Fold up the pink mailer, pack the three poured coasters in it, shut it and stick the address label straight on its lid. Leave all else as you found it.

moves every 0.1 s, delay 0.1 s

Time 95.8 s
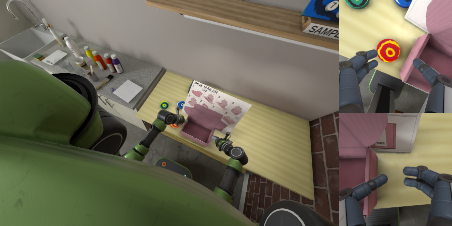C562 R591709304532581550589492456028t500477629i512522631m488522630e538653199 L513702338506594534599497489071t500545644i512456646m488456646e441653251

L489497501494492500500t500505501i500495501m500495501
L489497500493492500500t500503500i500497500m500497500
L489497501493492500500t500505500i500494500m500494500
L489497501493492501500t500504500
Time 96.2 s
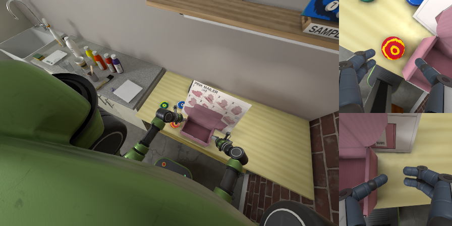C562 R591709304532581550589492456028t500477629i512522631m488522630e538653199 L510701338504596529600497497081t500549646i512452647m488452647e442653251

L490498502494492501500t500506500i500494500m500494500
L491498503494491501500
L493499505494491500500t500506500i500494500m500494500
L495500508494492500500m500496500
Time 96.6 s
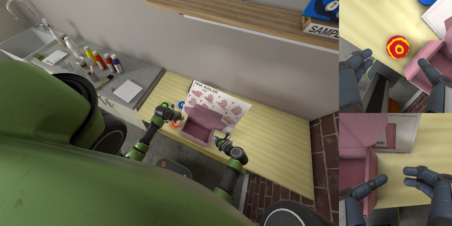C562 R591709304532581550589492456028t500477629i512522631m488522630e538653199 L507701339500598520600498508093t500556646i512445647m488445647e444654252

L497503509494492500500t500506500i500494500m500494500
L499506509494492500500
L500510507494492500500t500506500i500494500m500494500
L500513505494492500500
